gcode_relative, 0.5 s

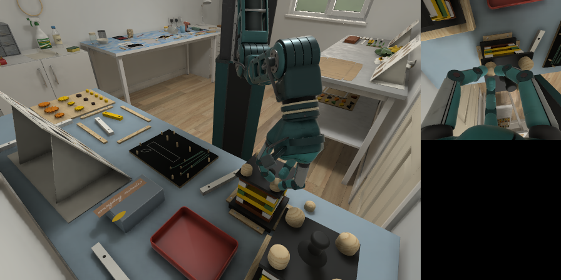R 539 155 166, -11 -4 -99, -87 -48 11, 16, tips 0 -16 153, 14 8 152, -14 8 153. Base. Camera 899 75 501, -80 -17 -58, -23 97 3

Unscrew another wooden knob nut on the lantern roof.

G91 G1 X-0.5 Y-0.6 Z-6.7 A-0.1 B0.0 C0.7 S15.4
